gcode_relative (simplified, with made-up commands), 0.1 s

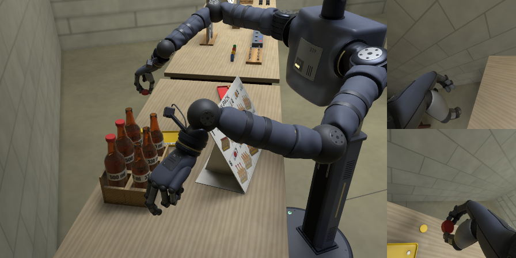R 601 -431 205, 0 0 -100, 72 -69 0, 25, tips 16 26 124, 24 66 125, 6 65 125, -10 43 56, -22 42 51. L 726 362 313, 0 0 -100, -93 -38 0, 44, tips 15 -17 125, 24 -76 126, 7 -77 125, -10 -40 66, -21 -39 59. Base. Camera 862 958 903, -27 -79 -54, -94 34 -2

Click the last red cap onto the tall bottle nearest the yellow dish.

T1 G91 G1 X10.0 Y23.0 Z11.3 A0.0 B0.0 C1.3 S9.6
T2 G91 G1 X0.0 Y0.0 Z0.0 A0.0 B0.0 C0.0 S44.5
